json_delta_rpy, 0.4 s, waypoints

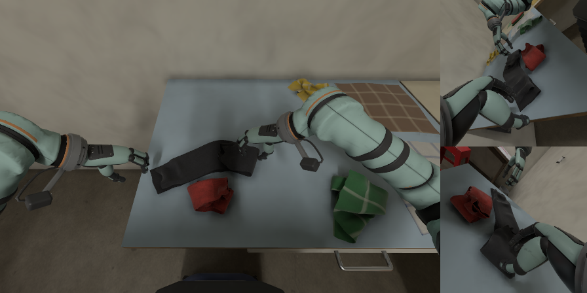R 477 -84 177, 2 4 -100, 37 93 5, 29, tips 13 19 104, 18 61 105, 3 61 105. L 418 203 189, 2 -5 -100, -47 88 -6, 38, tips 13 -14 105, 17 -64 105, 4 -65 106. Base. Head 0 38. Camera 226 0 567, 58 0 -82, 0 -100 0

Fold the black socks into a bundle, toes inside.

{"right": {"position": {"x": -1.1, "y": -3.5, "z": 0.4}, "rotation": {"roll": -0.2, "pitch": 0.2, "yaw": 0.0}, "thumb": {"thumb_x": 0.1, "thumb_y": -0.2, "thumb_z": 0.0}, "index": {"index_x": 0.0, "index_y": 0.2, "index_z": 0.0}, "middle": {"middle_x": 0.0, "middle_y": 0.1, "middle_z": 0.0}}, "left": {"position": {"x": 0.0, "y": 0.2, "z": 0.0}, "thumb": {"thumb_x": 0.0, "thumb_y": 0.5, "thumb_z": 0.1}, "index": {"index_x": 0.5, "index_y": -0.2, "index_z": 0.1}, "middle": {"middle_x": 0.0, "middle_y": 0.2, "middle_z": 0.0}}, "base": {"forward": 0.2, "left": 0.0, "turn_left": 0.0}, "head": {"pan": 0.1, "tilt": 0.0}}
